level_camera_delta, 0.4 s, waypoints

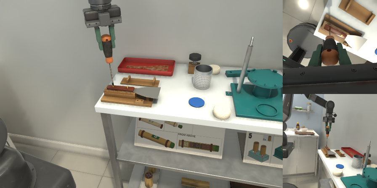R -131 274 685, 0 100 0, 95 0 33, 31. Base. Camera 492, -3 58 82, 100 5 0

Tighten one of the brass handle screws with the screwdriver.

R498501501500605500491 B500500500
